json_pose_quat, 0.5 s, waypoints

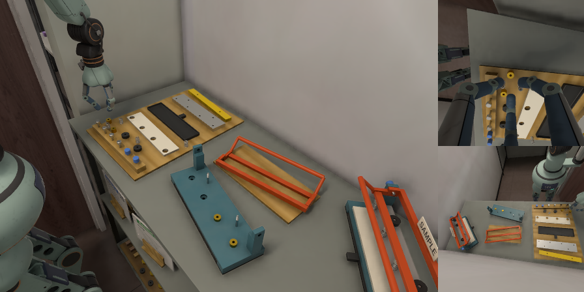R 362 144 79, 0 0 -100, 93 -36 0, 29, tips 0 -23 146, 20 11 146, -19 11 146. Base. Camera 86 -763 614, 51 58 -63, 76 -65 3
{"arm": {"position": [0.362, 0.144, 0.079], "rotation": [0.000, 0.824, 0.567, 0.002], "gripper": 0.029, "thumb": [0.000, -0.023, 0.146], "index": [0.020, 0.011, 0.146], "middle": [-0.019, 0.011, 0.146]}, "base": [0.000, 0.000, 0.000]}

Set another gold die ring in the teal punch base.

{"arm": {"position": [0.361, 0.144, 0.027], "rotation": [0.001, 0.824, 0.567, -0.002]}}
